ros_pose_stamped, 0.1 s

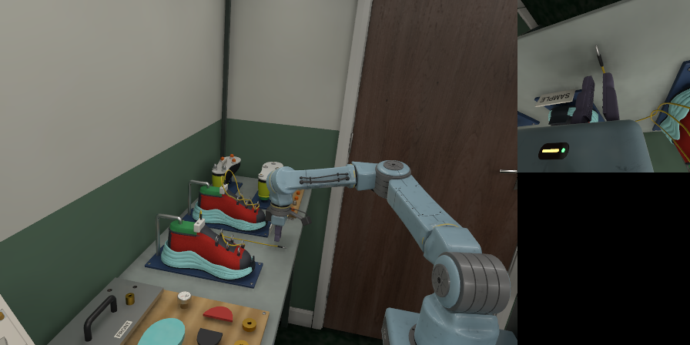R 505 -336 39, 0 0 -100, 4 100 0, 14. Camera 367 722 630, 19 -92 -33, -97 -22 7
pose: {position: {x: 0.5048, y: -0.3360, z: 0.0389}, orientation: {x: -0.018, y: -1.000, z: 0.001, w: 0.000}}
gripper: {position: 0.0140}

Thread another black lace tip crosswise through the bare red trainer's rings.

pose: {position: {x: 0.5053, y: -0.3354, z: 0.0369}, orientation: {x: -0.017, y: -1.000, z: 0.002, w: 0.000}}
